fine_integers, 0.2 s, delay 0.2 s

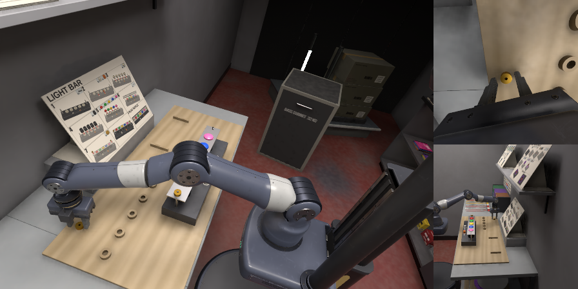R 695 223 34, 0 -1 -100, -97 -26 0, 40. Base. Camera 266 551 795, 11 -77 -63, -94 -28 17
69511,22340,3389,24845,-19111,68,3973,0,0,0

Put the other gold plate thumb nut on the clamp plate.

69440,22338,2846,24849,-19118,74,3973,0,1,-1
